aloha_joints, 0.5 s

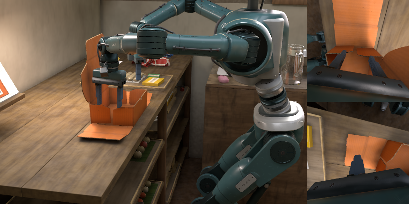R joints 113 32 -125 94 110 -68 26, 491 -168 98, 0 1 -100, -43 90 1, 0. L joints 99 38 -106 91 96 -79 -46, 508 186 88, 2 0 -100, 99 -12 2, 69. Torso joints 318. Base. Camera 32 1606 552, 21 -93 -30, -98 -22 1
[1.720, 0.662, -1.843, 1.584, 1.669, -1.380, -0.795, 0.62, 1.980, 0.557, -2.180, 1.638, 1.920, -1.178, 0.455, 0.00, 0.318, 0.000, 0.000, 0.000]

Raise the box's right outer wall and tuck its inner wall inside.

[1.697, 0.661, -1.857, 1.582, 1.664, -1.364, -0.796, 0.64, 1.801, 0.668, -2.182, 1.536, 1.786, -1.110, 0.733, 0.00, 0.317, 0.000, 0.000, 0.000]
